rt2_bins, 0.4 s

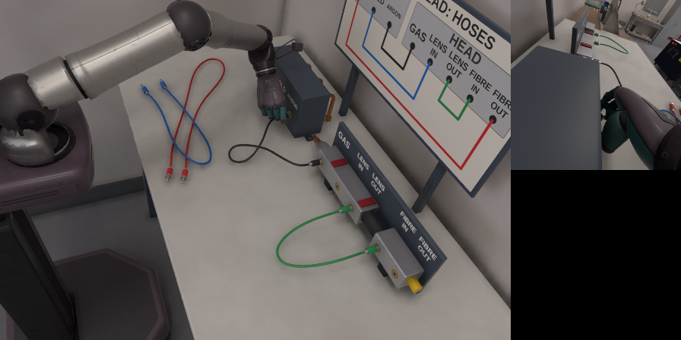R 686 97 44, 31 -10 -95, -29 -96 1, 2, tips 13 35 105, 18 59 109, 7 46 62, -10 43 56, -22 42 51. Base. Camera 190 -749 874, 31 60 -74, 93 -36 9

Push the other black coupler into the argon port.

0 133 128 128 127 127 118 255 128 128 128 128 128 128 128 128 128 128 128 128 128 128 128 128 128 128
